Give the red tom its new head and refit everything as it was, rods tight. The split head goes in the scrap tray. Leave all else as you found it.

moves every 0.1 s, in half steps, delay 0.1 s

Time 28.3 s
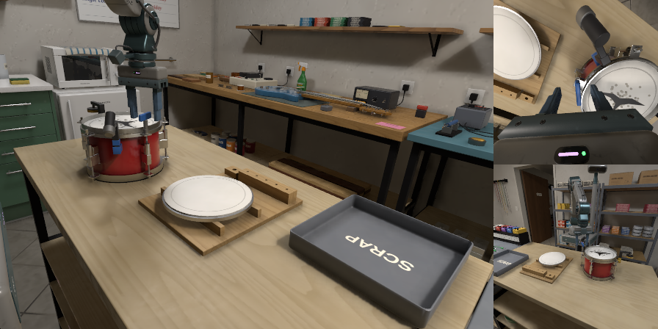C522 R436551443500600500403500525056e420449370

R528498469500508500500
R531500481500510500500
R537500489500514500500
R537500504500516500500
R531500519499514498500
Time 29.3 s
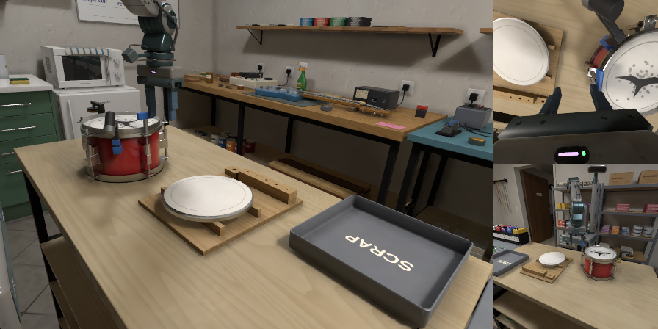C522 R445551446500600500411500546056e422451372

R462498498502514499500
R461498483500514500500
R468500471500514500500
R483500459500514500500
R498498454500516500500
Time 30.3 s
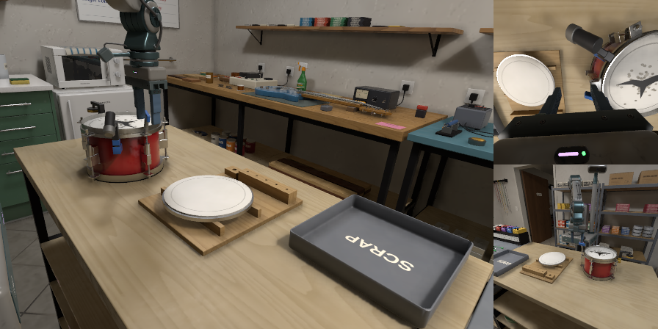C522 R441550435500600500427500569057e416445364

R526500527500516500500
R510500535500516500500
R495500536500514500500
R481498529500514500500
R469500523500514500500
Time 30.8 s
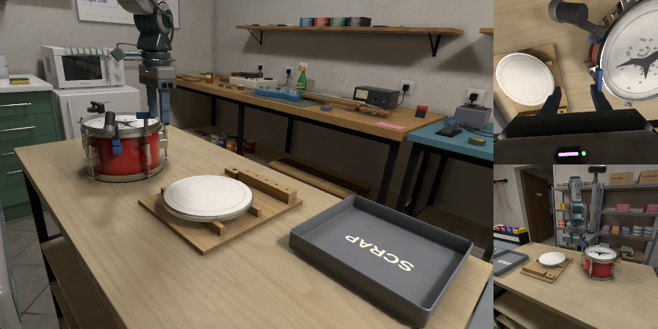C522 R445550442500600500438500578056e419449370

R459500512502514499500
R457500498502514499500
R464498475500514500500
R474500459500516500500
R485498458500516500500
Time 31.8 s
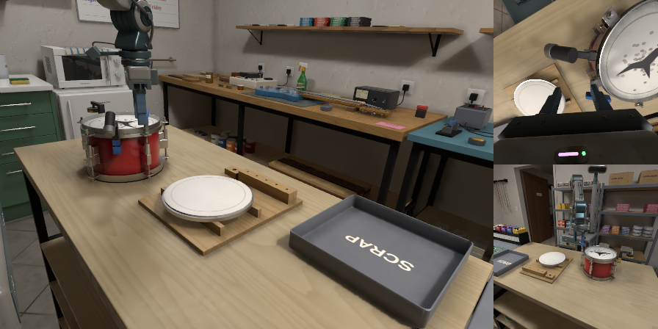C522 R437550433500600500461500592056e412444363

R528500522500516500500
R520500533500514500500
R505500535500514500500
R494500534500514500500
R478498528502514499500
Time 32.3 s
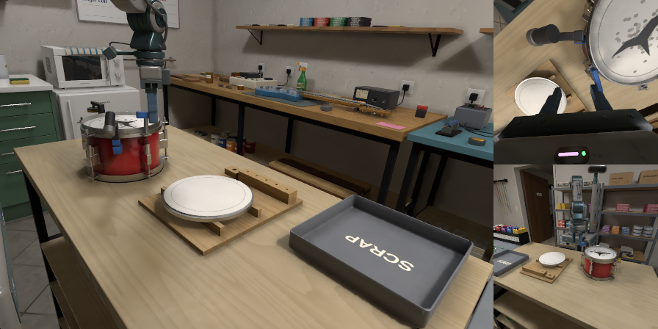C522 R442550439500600500475500597056e415447368

R464500522502514499500
R455500508500516500500
R455498493500514500500
R469498481500510500500
R485500483500508500500
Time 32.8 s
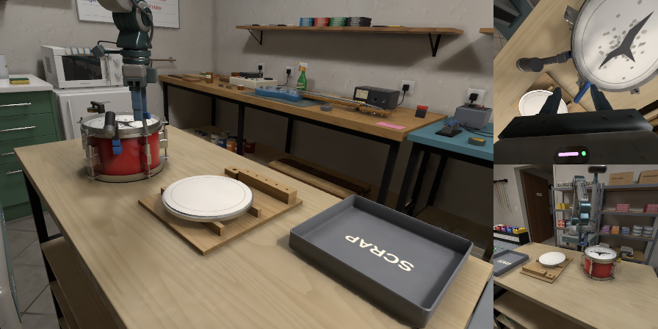C522 R432550442500600500487500599056e410447370

R508504512
R525506539
R522506534
R508504512
hold
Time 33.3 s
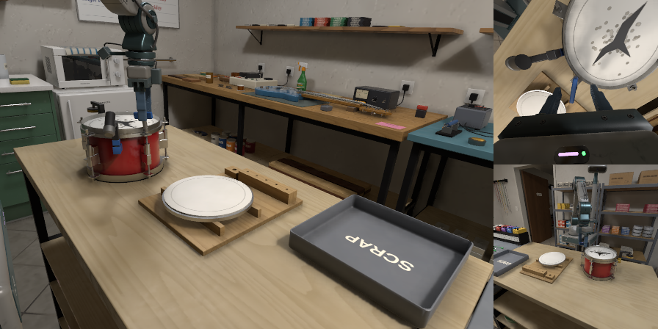C522 R435551446500600499490501600056e411449373

hold
R501500502500500500460
R502500499500500500460
R501498497500500500460
R502498499500500500482
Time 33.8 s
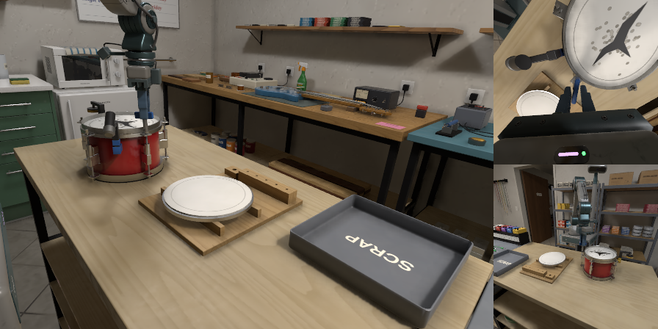C522 R435551446500600500490500600009e411449373

R500500500
hold
R500500500500494500500
R500500500500466500500
R500500500500434500500
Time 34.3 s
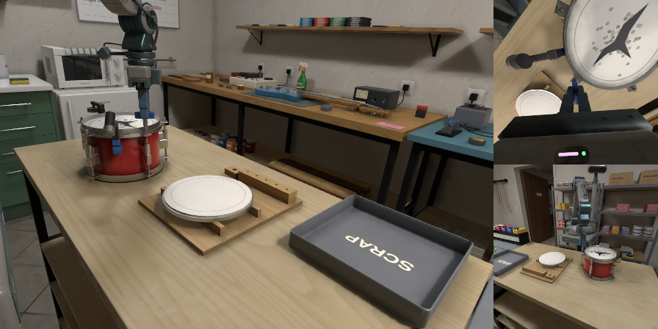C522 R435551446500600500485500599008e411449373

R500500500500408500500
R500500500500394500500
R500500500500386500500
R500500500500386500500
R500500500500386500500
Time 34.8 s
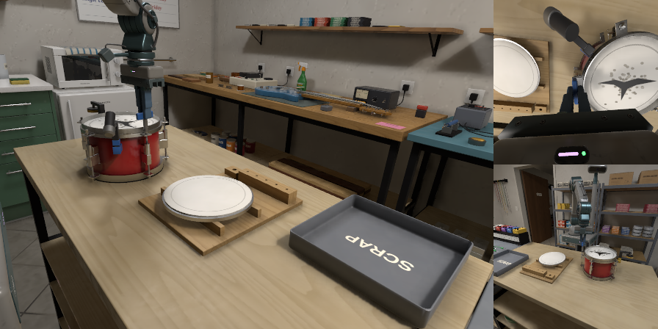C522 R435551446500600500412500548008e417449371

R500500500500384500500
R500500500500384500500
R500500500498388501500
R500500500498400501500
R502496499500418500500
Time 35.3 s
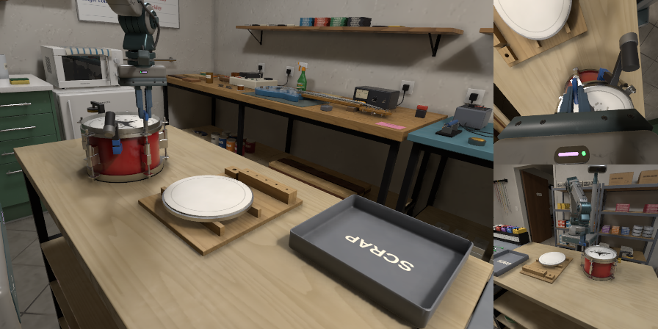C522 R435551446500600500415500447008e424450369

R500480500502452499500
R497462504502488499500
R485454525500526500500
R471458551500556500500
R457476578500582500500
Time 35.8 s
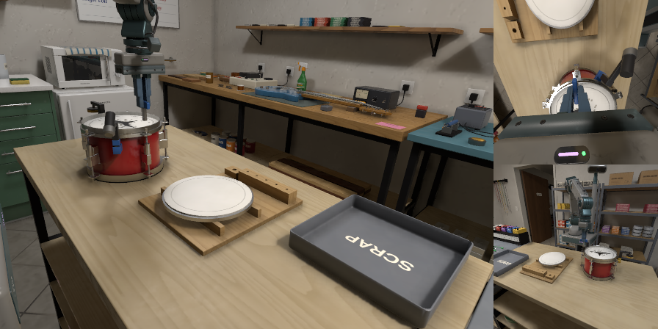C522 R433543449500600500425500434008e425450368

R447494594500598500500
R444502597500604500500
R444504597500604500500
R444502597502604499500
R444502597502604499500
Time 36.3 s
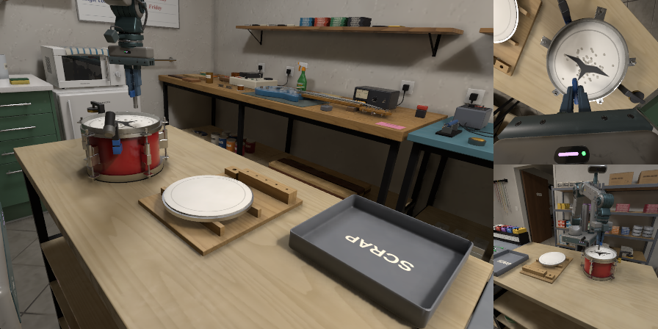C522 R418542474500600499402500520008e415461387

R448502591502598499500
R453502579502588499500
R466502560503566501500
R478500539503542501500
R493498519502522499500
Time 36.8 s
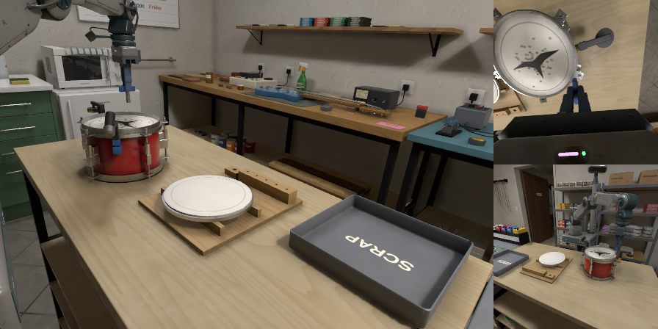C522 R406542495500600499444501583008e403484406

hold
hold
R502500499
R500502500
R496516497
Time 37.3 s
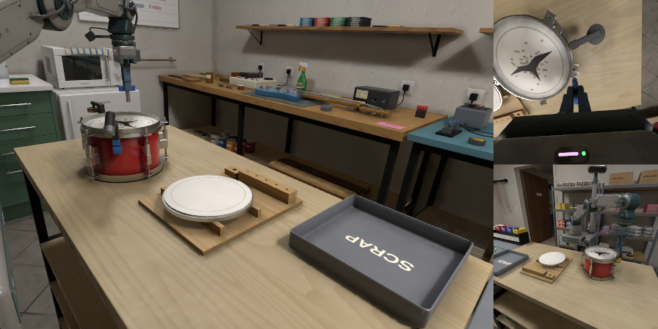C522 R406542496500600500449500586008e402488409

R493530494
R494534496
R497532499
R500528500
R502520499
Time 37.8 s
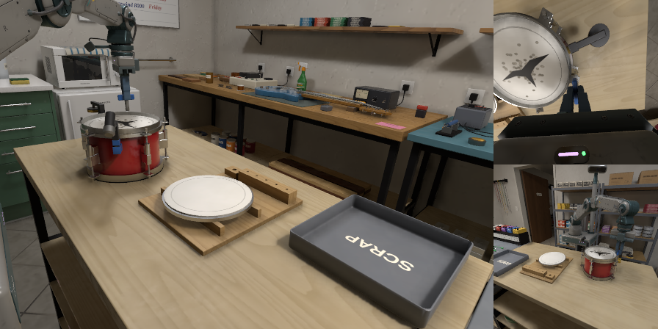C522 R405550496500600500449500586008e402487408

R502510499
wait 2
R500502500
R500502500500496500500
R503500501500474500500
R503498501500450500500
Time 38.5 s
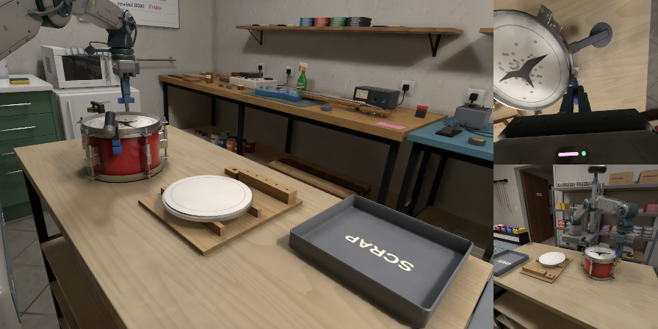C522 R405552496500600500446500584008e402487408

R503498501500430500500
R502498499501418497500
R502498499501422497500
R503498501502436499500
R503498501500464500500
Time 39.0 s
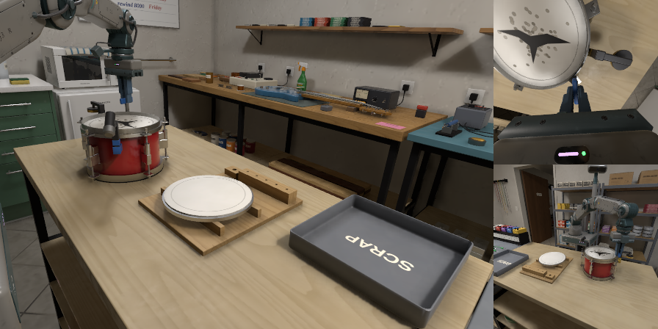C522 R405552496500600500406500535008e404487408

R503498501500488500500
hold
hold
R502500499501500497540
R502500499501500497540
R502500499499502498540
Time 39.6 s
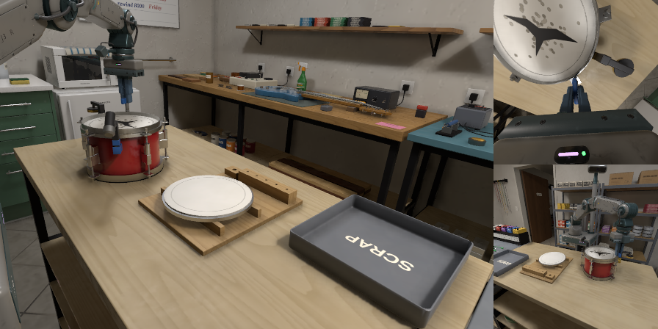C522 R405552496499600500403500524008e405487408

R503500501500502500540
R502500499500502500540
R500498500500502500537
R496498500
hold
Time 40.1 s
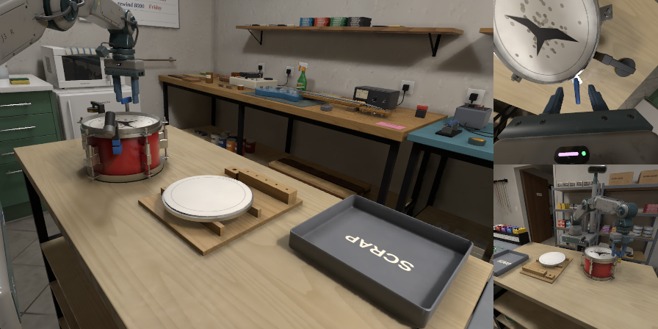C522 R405552496500600500403500524048e405488408

hold
hold
hold
hold
R503500496
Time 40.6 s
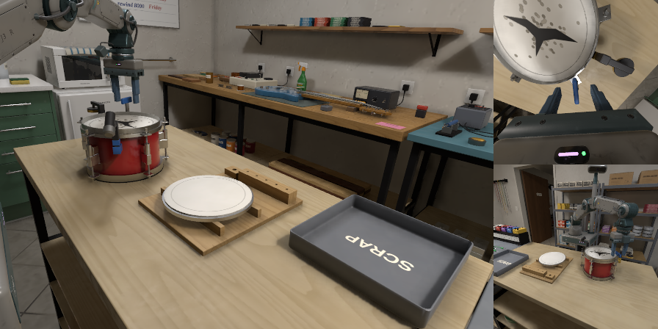C522 R405552496500600500403500525056e405488408

R512496483
R522494467
R527494463500504500500
R529498468500508500500
R533500480500510500500
